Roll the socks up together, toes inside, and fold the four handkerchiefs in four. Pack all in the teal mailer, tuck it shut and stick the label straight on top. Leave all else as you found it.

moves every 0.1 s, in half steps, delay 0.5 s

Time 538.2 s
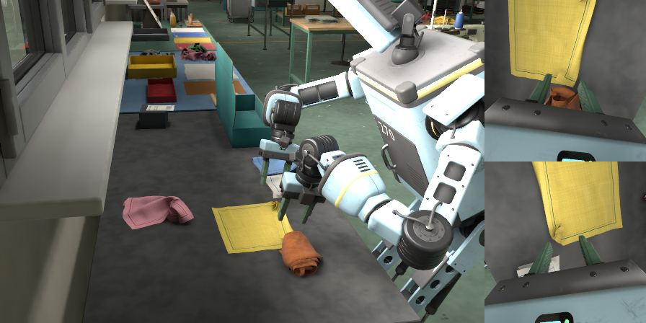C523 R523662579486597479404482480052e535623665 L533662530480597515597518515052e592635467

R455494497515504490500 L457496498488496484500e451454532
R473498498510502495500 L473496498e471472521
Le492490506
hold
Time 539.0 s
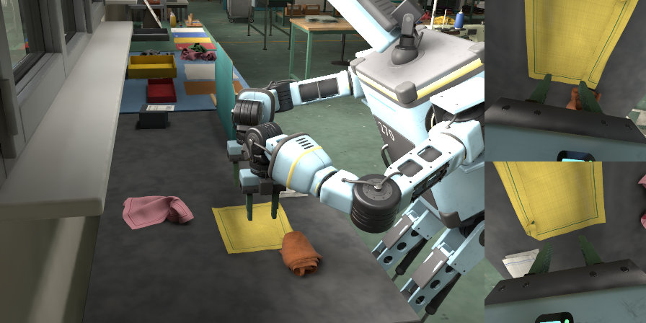C523 R507660578501600500402501482052e532615650 L516660529500600500598500518052e572623479

R525536499 L539536468500498500500
R514540502500498500500 L525538480
R504538501 L508538494
R500540500 L500538500
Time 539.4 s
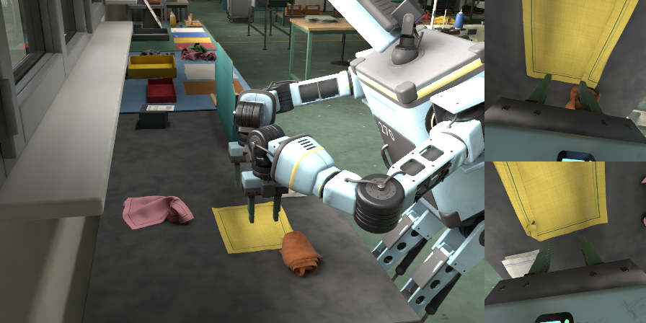C523 R509664578500600500402500482052e532617650 L519664526500600499598500519050e576622475

R500536500 L498536499
R500520500 L500522500
R500506500
hold
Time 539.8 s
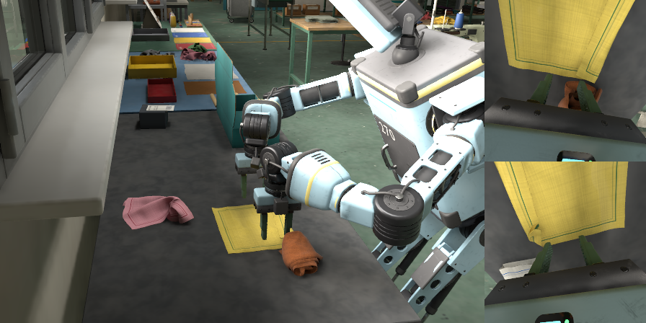C523 R513671578500600500402500480052e533621651 L525670521499600500598501520049e582624470

hold
R500502500 L500502500
R500508500 L500506500
R500510500 L500510500
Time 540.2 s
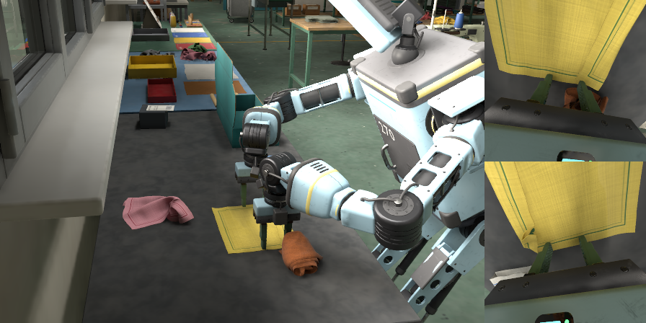C523 R513677578500600500402500480052e535624651 L525677521500600499598500520049e583627471

R500508500 L500510500
R500506500 L500508500
R500508500
hold
hold
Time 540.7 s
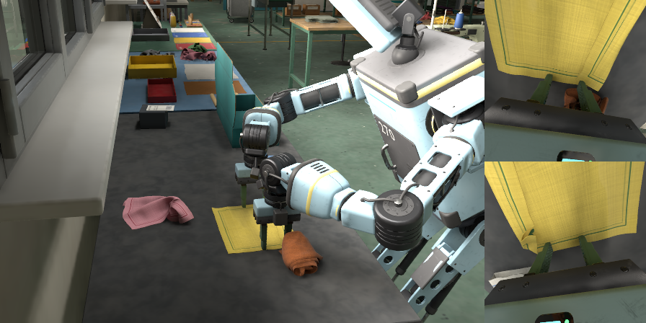C523 R513678578500600500402500480052e535625651 L525678521500600499598500520049e583628471

hold
R500506500 L500506500
R500506500500500500494 L500506500500500500495
hold
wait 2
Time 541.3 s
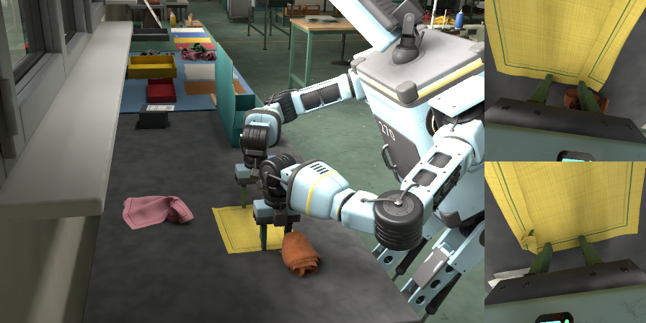C523 R513678578500600500402500480052e535625651 L525678521500600500598500520049e583628471

R498506499500500500496 L498506499499500502496
hold
hold
hold
R500506500500500500494 L500508500498500499494
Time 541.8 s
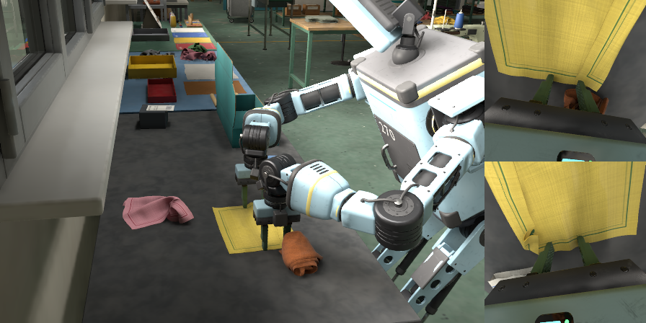C523 R513678578500600500402500480046e535625651 L525678521500600500598500520044e583628471

hold
hold
R499508502 L498506499
R499508502500500500496 L498506499499500502496
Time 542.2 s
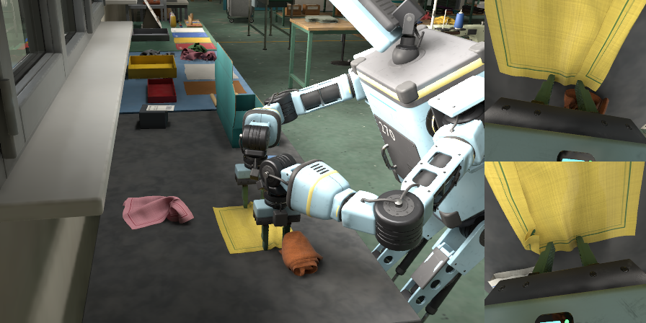C523 R513678578500600500402501480042e535625651 L525678521500600500598500520040e583628471

hold
R500506500
hold
R500506500500500500495 L501508498500500500495
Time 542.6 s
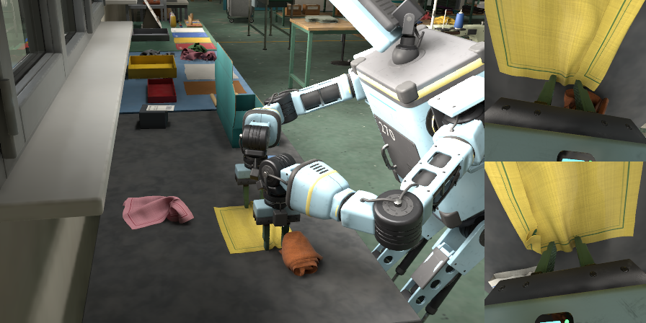C523 R513678578500600500402500480036e535625651 L525678521500600499598500519035e582628471

hold
hold
R498508501 L499506498
R498508501502500501495 L498506499500498500495
hold
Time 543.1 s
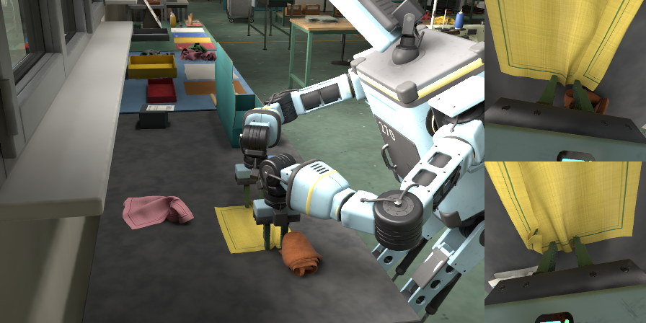C523 R513678578500600500402500481033e535625651 L525678521500600500598500519031e583628471

R500506500500500500500 L500508500
hold
R500506500500500500495 L500506500498500499495
R500508500
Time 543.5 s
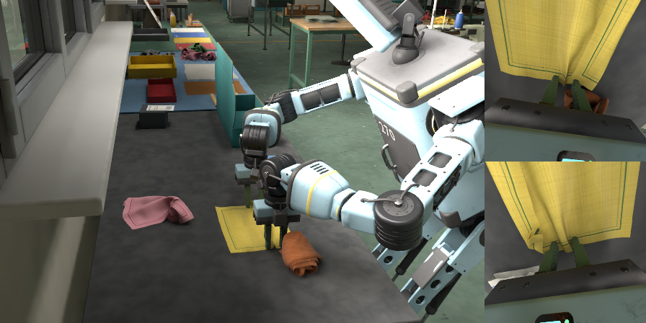C523 R513678578500600500402500481023e535625651 L525678521500600500598500519022e583628471

hold
hold
R500506500500500500495 L498508499499500502496
hold
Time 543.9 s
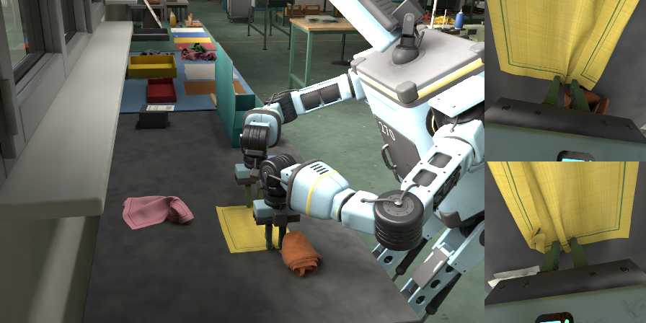C523 R513678578500600500402500481018e535625651 L525678521500600500598500520017e583628471

L501508498500500500500
hold
R500508500500500500496 L500506500500500500496
hold
hold
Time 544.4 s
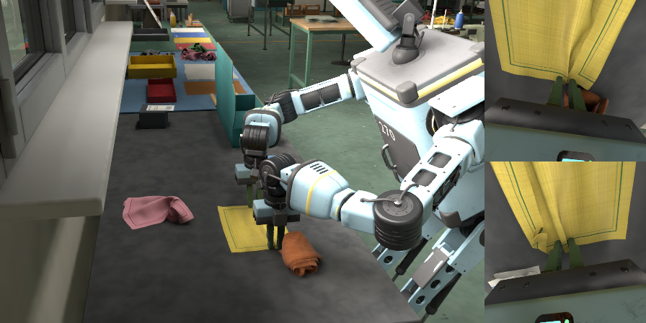C523 R513678578500600500402500481014e535625651 L525678521500600499598500520013e583628471

L501508498
R500506500500500500494 L501508498500500500497
R500506500500500500494
R500506500500500500497 L500508500498500499503
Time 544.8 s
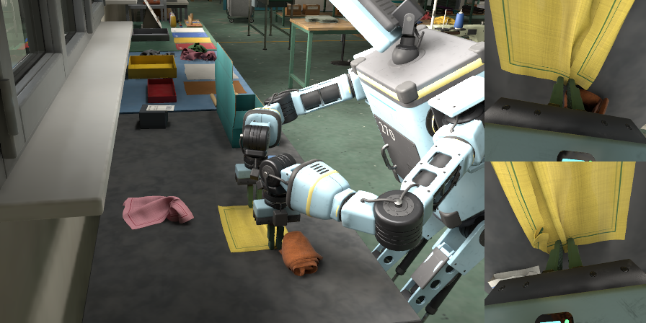C523 R513678578500600500402500481011e535625651 L525678521500600500598500520009e583628471

hold
R500508500501500498495 L500506500500500500495
hold
R500506500500500500500
L502508499
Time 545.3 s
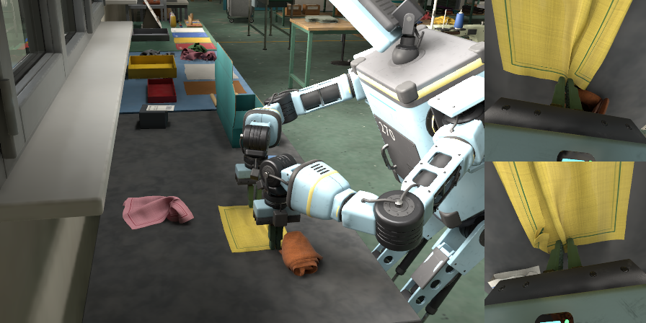C523 R513678578500600500402500481010e535625651 L525678521499600500598501520004e583628471

hold
R500508500
L500508500499500498500
hold
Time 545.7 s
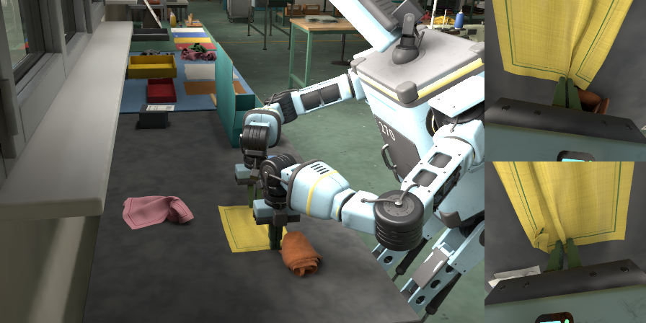C523 R513678578500600500402500481010e535625651 L525678521499600500598501520002e583628471

hold
hold
R498490501 L500492500
R497474503 L498474501
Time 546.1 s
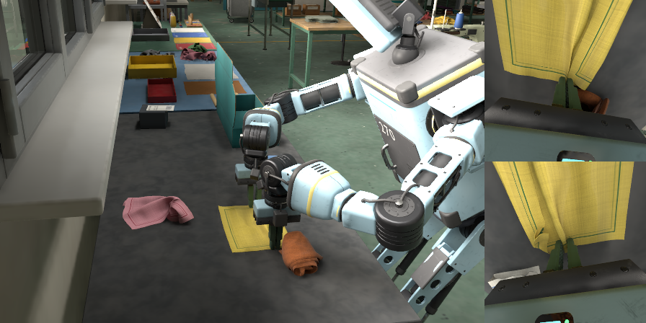C523 R513678578500600500402500481010e535625651 L525678521499600500598501520002e583628471

R495462503 L494462500500502500500
R498460501500502500500 L496460501
R498460501 L496462501
R498460501 L495462503
R497462503 L493462502500502500500
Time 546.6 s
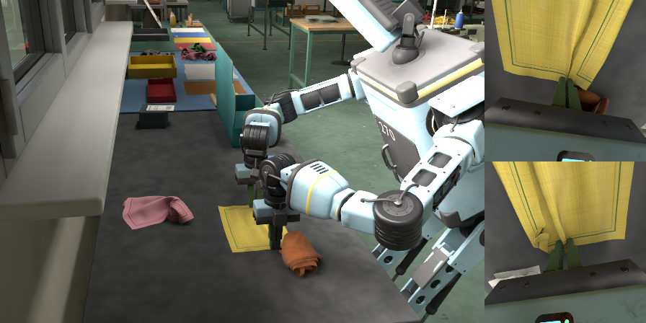C523 R512677579500600500402500481009e534624651 L525676521500600499598500520002e582627471

R495462503 L493462502
R486460504499502504500 L485460502501500504500
R476458503498502508500 L476460503500500506500
R472458504498500508500 L470458504498500508500
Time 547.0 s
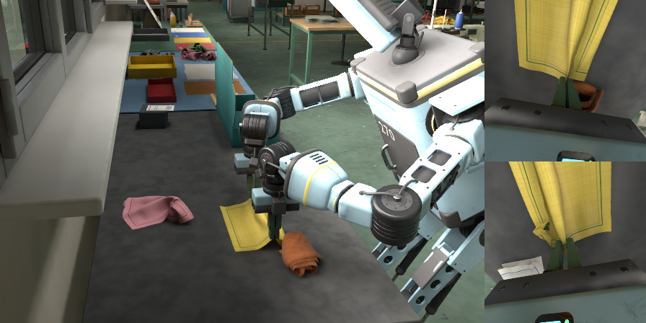C523 R512669579500600500402500481009e534621651 L524669521500600499598500519002e581624471

R471458506500500508500 L470458504497500510500
R473458507499500510500 L470458504497500510500e484464504
R472456504497500510500 L470458504499500510500e485454502
R472456504497500510500 L470456504499500510500e486462504
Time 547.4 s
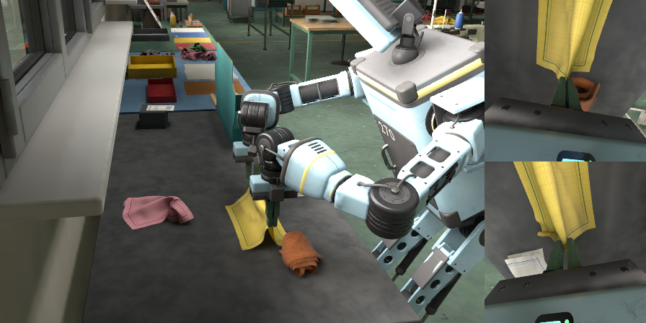C523 R510661580499600500402499482009e532617652 L522660522499600500598501518002e578621472

R474460503500500508500 L474460505499500510500
R485478502 L484476504
R496492501499500502500
hold
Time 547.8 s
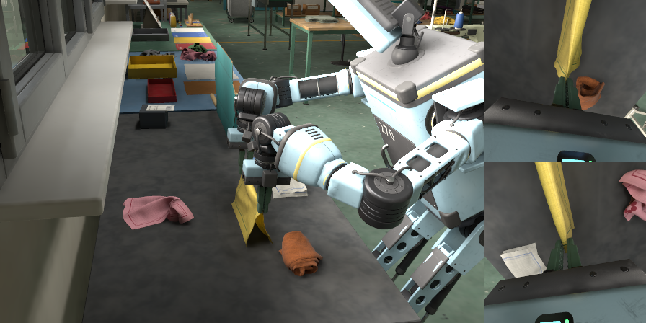C523 R504651581492600499402492482009e531612653 L515651523493600498598508518002e575615474

hold
hold
hold
hold
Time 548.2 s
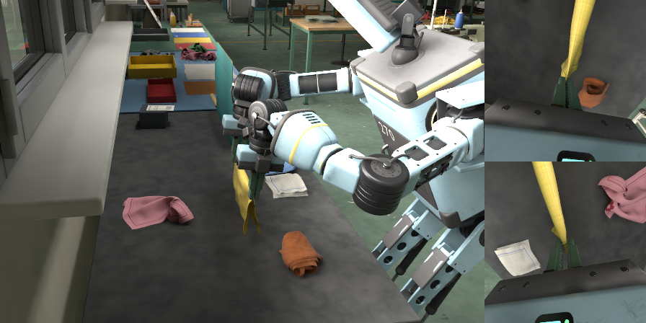C523 R499643581487599498403487482009e530607653 L510643524486599498597514518002e572609475

hold
hold
hold
hold
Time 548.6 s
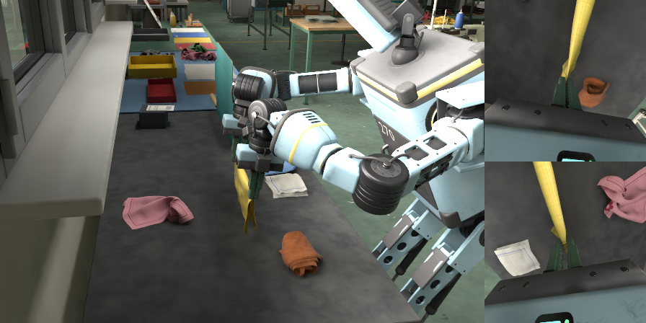C523 R499643581486599498403486482009e530607653 L510643524486599498597514518002e572609475

hold
hold
hold
hold
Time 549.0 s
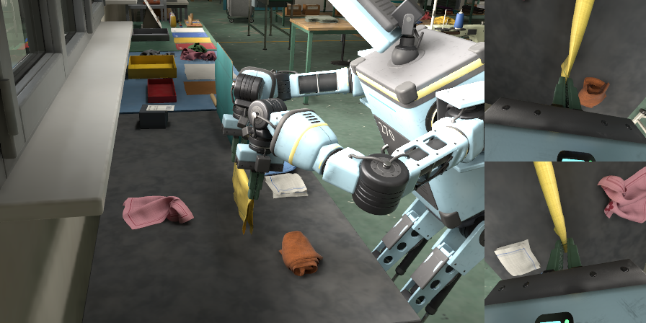C523 R499643581486599498403486482009e530607653 L510643524486599498597514518002e572609475

hold
hold
hold
hold
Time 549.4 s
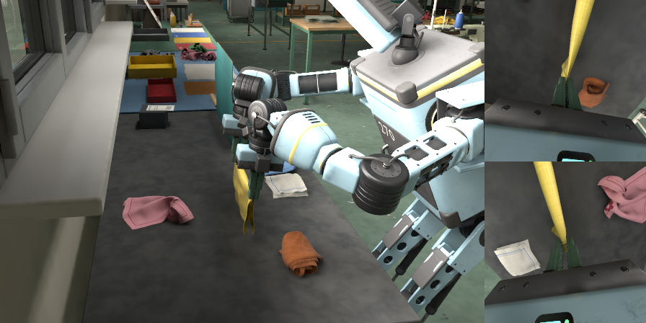C523 R499643581486599498403486482009e530607653 L510643524486599498597514518002e572609475

hold
hold
hold
hold
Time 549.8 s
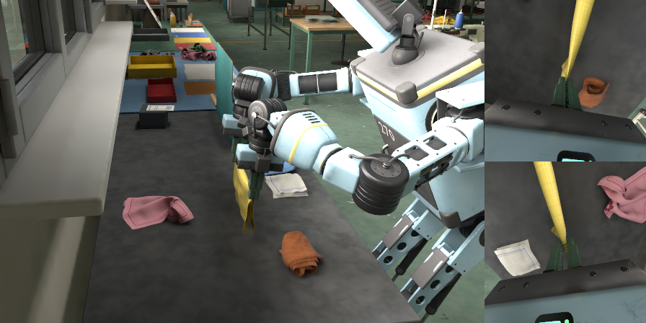C523 R499643581486599498403486482009e530607653 L510643524486599498597514518002e572609475

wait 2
R524498503501500498500e500496508 L524498503501500498500
R548496506501500496500e500486521 L548496506499500496500e516490480
R560496509501500496500e499482525 L560496507499500496500e520480473
R560496507500500494500e500490521 L560496509502500494500e519486476
R560500507500500494500e501494517 L558498509e519490478
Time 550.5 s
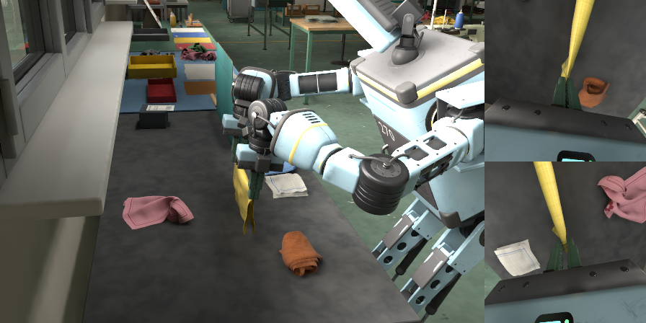C523 R499643581486599498403486482009e530607653 L510643524486599498597514518002e572609475

R558496507502500494500e499480516 L556496508502500494500e519480478
R558498509502500494500e500482515 L558496507e518482480
R558498509502500494500 L558496509502502494500e518492482
R552502507502500494500 L552502507502502494500
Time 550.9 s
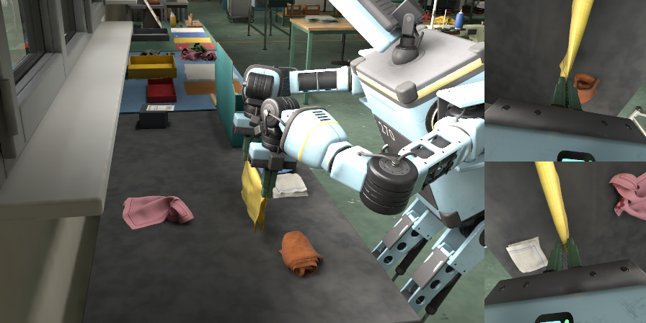C523 R511643583489599498402489482009e530605657 L522642525489599498598511518002e576607470

R544506507 L544508507
R538510505499500496500e500494506 L538510505499500496500
R540510505499500496500e500482508 L540508505499500496500
R540508507501500496500e500488506 L540508505501500496500
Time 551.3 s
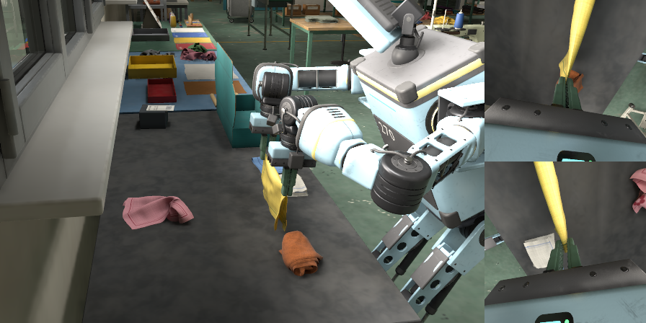C523 R522642585492600499402492482009e530602660 L533642527492600498598508518002e579604466

R540508505501500496500e501500504 L540508505501500496500
R540510505502500494500 L540510505502500494500
R540510505 L540510507
R540508505499500496500 L540508507501500496500
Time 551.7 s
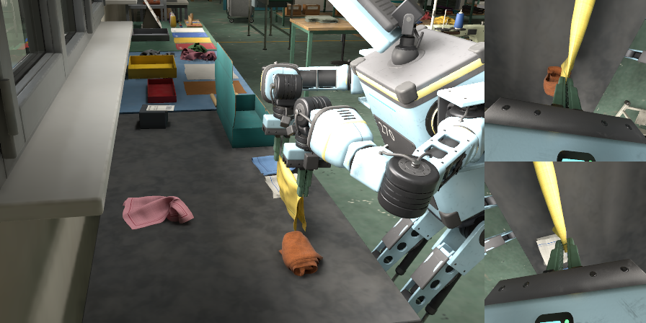C523 R532644586495600499402495482009e531602661 L542643528495600499598505517002e582605464

R538510505499500496500 L536510504501500496500
R522514504 L522512502
R508516500 L508516502
R500518500 L500518500
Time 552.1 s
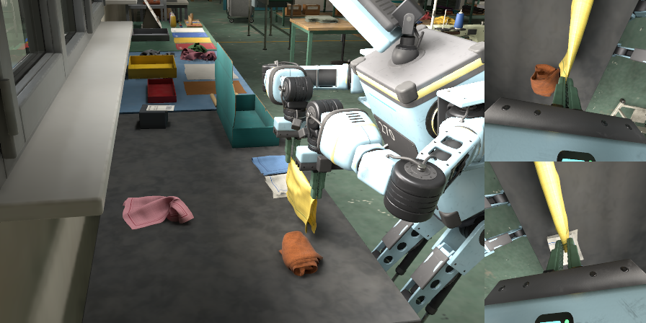C523 R541646587498600500402498482009e531602662 L552645529498600499598502518002e585606462

R496518499 L498518499
R486518498501500498500 L488516497501500496500
R476516495502500494500 L474516495500500494500
R468516495502500494500 L468516495500500494500
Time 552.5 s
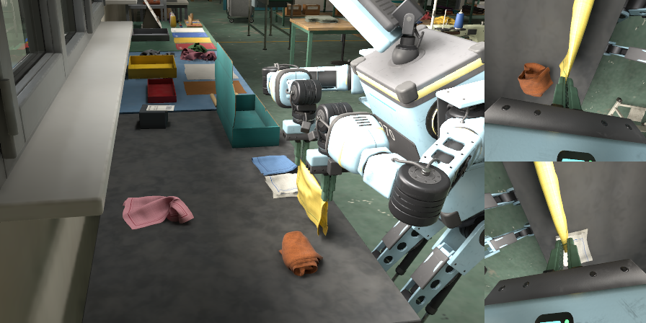C523 R547648588500600500402500482009e531604662 L557647530500600500598500518002e587607461

R468518495502500494500 L468518495502500494500
R466518494501500490500 L466518494503500490500
R464520494503500484500 L464520494503500484500
R460522493503500482500 L462522493503500482500
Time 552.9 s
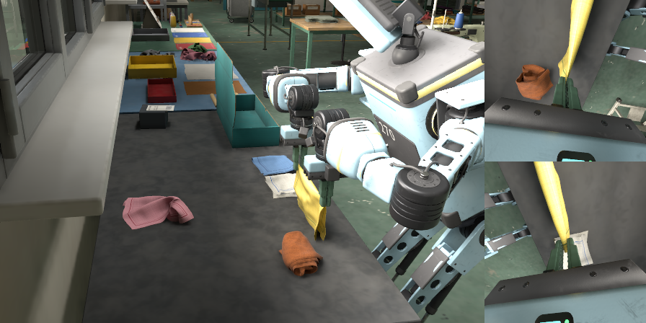C523 R544652588502600500402502482009e531606662 L555652530503600500598497518002e586610461

R462522493503500482500 L462522493503500482500
R464522494503500482500 L464522494503500482500
R464524494503500482500 L466524494503500482500
R464526494504500480500 L465526492504500480500
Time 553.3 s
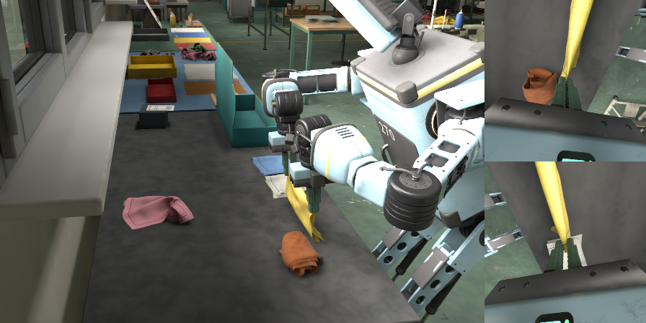C523 R537656586511599502402511482009e531609661 L547656528511599502598489517002e583612464

R466524494504500480500 L464526494504500480500e470500531
R470526495504500480500 L468526495502500480500e470494531
R472528496506500481500 L473524494502500480500e470492533
R472528496506500481500 L474526495504500480500e473498534
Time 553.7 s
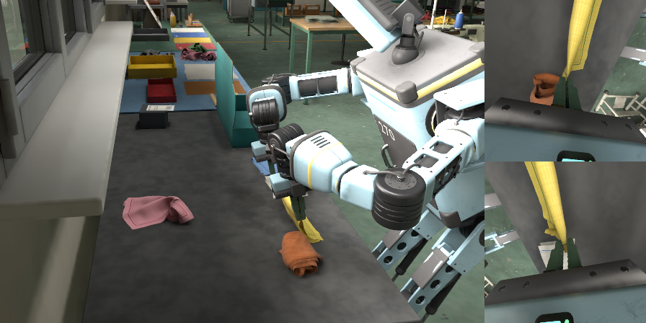C523 R530661585523597504404524482009e531611658 L540660527523597504596477517002e580613468

R473526494503500482500 L474526495503500482500e472500540
R478522496502500486500 L478522496503500484500e475498536
R484516497503500488500 L482518497501500488500e478496531
R488514499503500490500 L486516498501500490500
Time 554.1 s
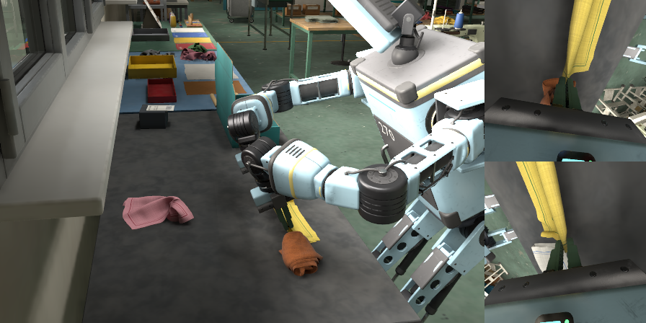C523 R522667584540591507410541483009e532615649 L532666526540591507590459516002e572614476

R488512499503500490500 L486514498501500490500
R486514498503500490500 L486516498501500490500
R487512496503500490500 L487514496503500490500
R492508498 L492508498502500494500
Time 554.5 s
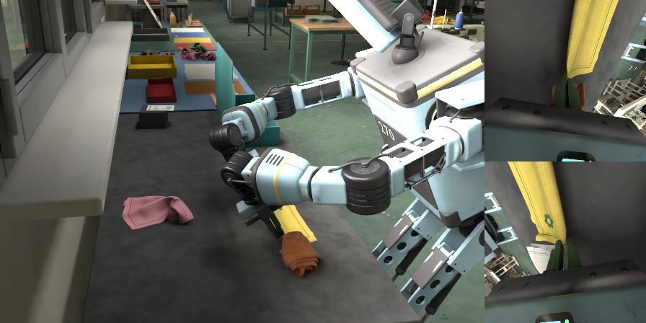C523 R517672583551586509416552484009e533617639 L527671525551586509584448515002e567614484

hold
hold
hold
hold
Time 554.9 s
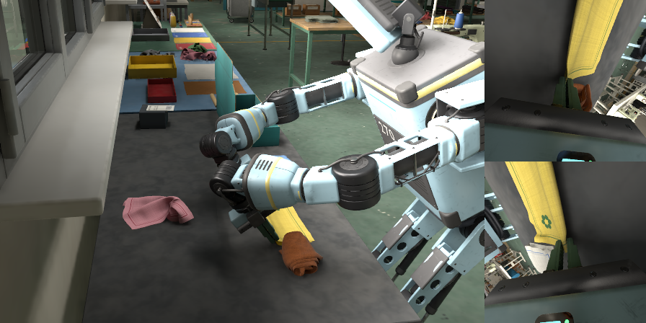C523 R514675582557581511420558486009e535618630 L524674524557581510580442514002e563616491

R500496500500500500510 L500496500500500500511
R498492499498500499520 L500492500500500500525e496490499
R498490499 L498490499e496486499
R498490501500500500515 L498490499500500500524
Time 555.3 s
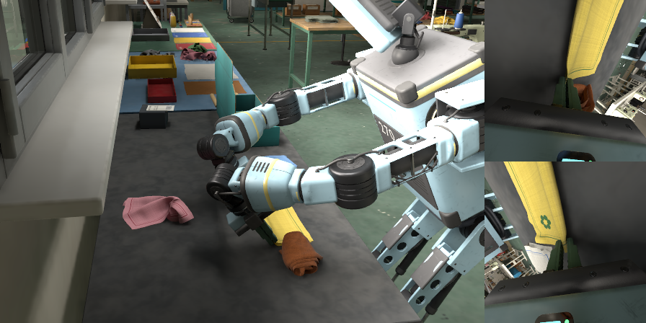C523 R513675582558581511420559486009e536618629 L524675524558581510580441514002e563616492

R498490499 L498492499
R498488499499500502509 L498490499499500502507
R494480498499500512500 L494480498497500512500
R490468499496500522508 L492468500495500524508
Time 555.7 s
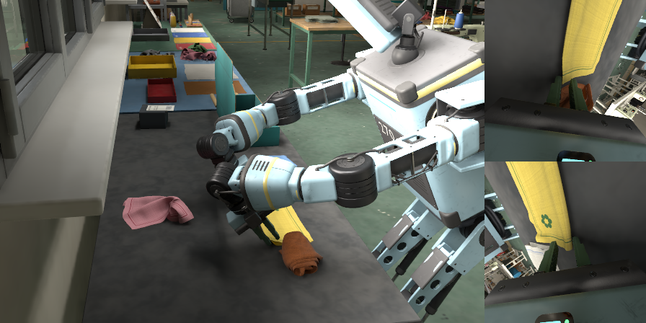C523 R513674582558581510420559485029e535617630 L524673524558581510580441514027e562614491

R490462497494500527500e484468554 L490460499496500528500
R493464496496502528500 L490462497496498528500
R501476490501514519500 L495472490498494520500
R509490484503528511500 L501480484499490512500
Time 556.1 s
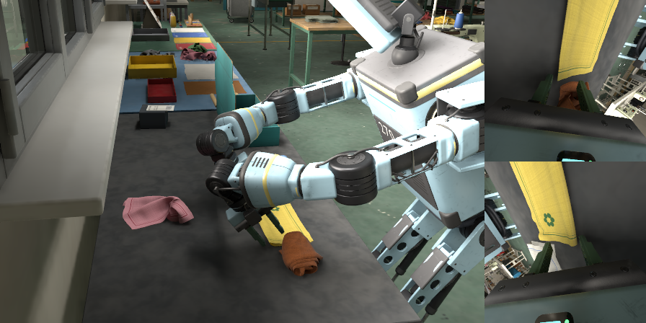C523 R513671582556582510419557485052e535617630 L523671524557582510580442515047e562613491

R512496481504534507500 L502484480499488510500
R514496479504534507500 L504484480499488510500
R516496480506534508500 L504484480500488508500
R514496479506534508500 L502484480500488508500
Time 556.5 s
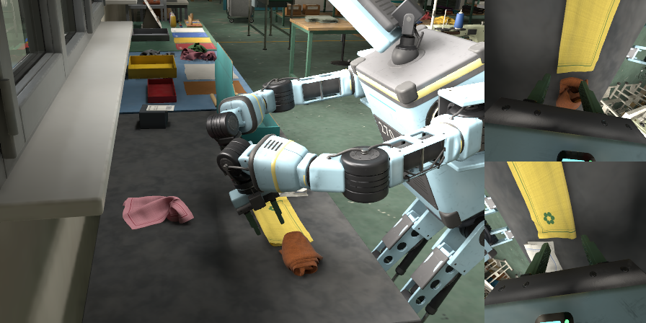C523 R511664581539592507409540485060e532611640 L521663524539592507590460517055e566607483

R512496481504534507500 L502484480501488511500
R512496481504534507500 L504482480501488511500
R514494479506534508500e499492502 L504482480500488508500
R514494479506534508500e498488499 L501484482500488508500
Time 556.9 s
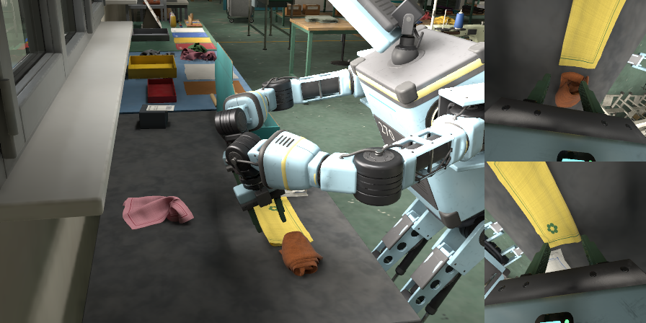C523 R514663576533594501406533513060e531611644 L522659519530595510591468526055e572605474

R514496481504534507500e498492499 L502484480499488510500
R514496481504534507500 L502484480499488510500
R514494481506534508500 L502482480499488510500
R514496481506532508500 L504484480499488510500e525486478
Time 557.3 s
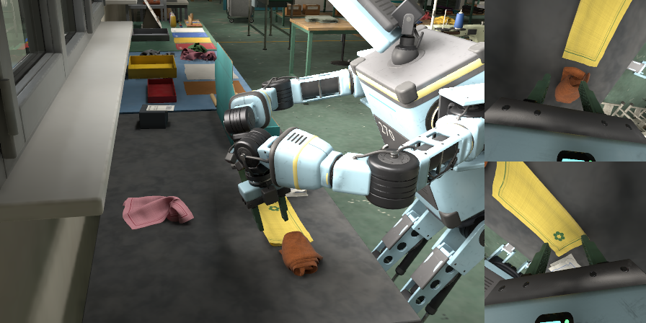C523 R517662572527596497411526538060e531610644 L523655514522597512590475535055e577603468

R514496481504532507500 L504484480499488510500
R514496481504534507500 L502484480500488508500
R514496481506534508500 L502484480502488509500
R512494481506534508500 L502482480501488511500
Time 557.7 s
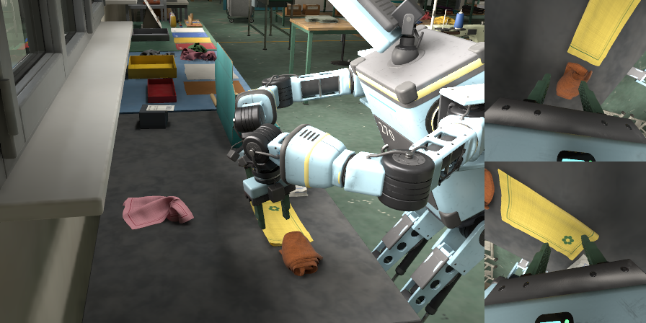C523 R520661568520598495423519561060e531609644 L523652510513598513588482543055e582601464

R514494481504534507500 L502482478499488510500
R513496483504534507500 L502482478499488510500
R513496483506534508500e501486482 L502482480499490510500
R515494484506534508500 L502482480500488508500
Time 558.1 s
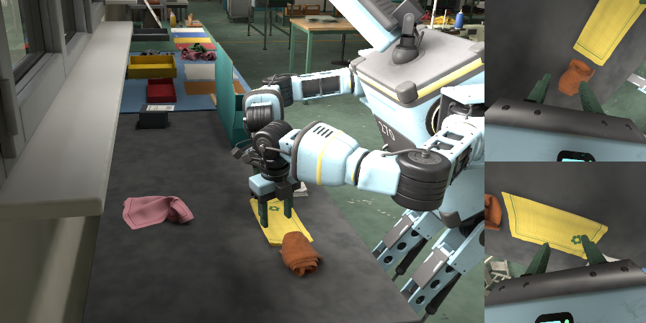C523 R523660564513599495440512579060e531607641 L524648506505599514585488551055e587599459

R513494483506534508500 L504482478500488508500
R513496483504532507500 L504484480500490508500
R507498490503520505500 L501490488500494506500
hold
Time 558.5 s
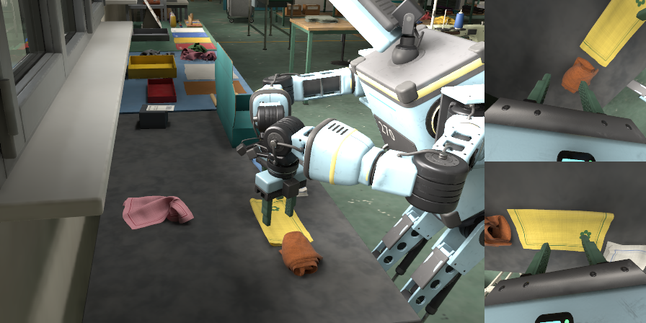C523 R526659560506600497461505592060e531606637 L524644501496599514581495559055e593598456

hold
hold
R501522502
R503546503
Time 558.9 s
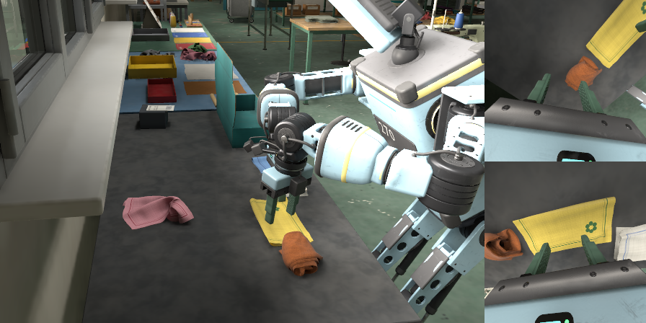C523 R529658557500600500482500598060e532604633 L525641497489599513577500564055e598597453

R505558504
R503556503
R503556503e503524503
R503552503500498500500e503520503
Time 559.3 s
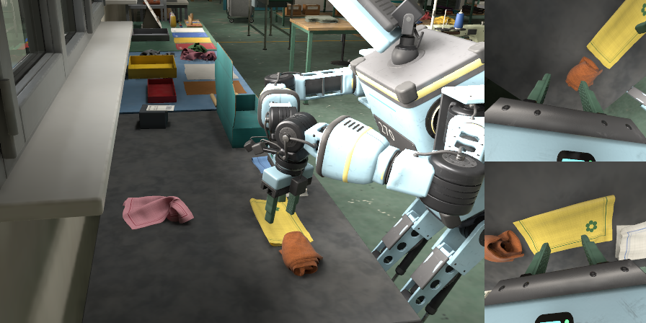C523 R529658557500600500482500598060e532604633 L525641497489598513577500564055e598597453

R501532502
hold
hold
hold
